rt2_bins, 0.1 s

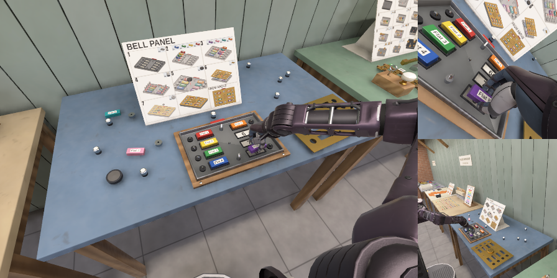R 458 -336 39, -12 -7 -99, 99 0 -12, 19, tips 12 22 104, 19 54 105, 5 54 105, -9 36 47, -18 35 43. Base. Camera 123 -31 561, 61 -23 -76, -36 -93 0

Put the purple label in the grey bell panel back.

0 127 128 126 128 128 126 240 128 128 128 128 128 128 128 128 128 128 128 128 128 128 128 128 128 128
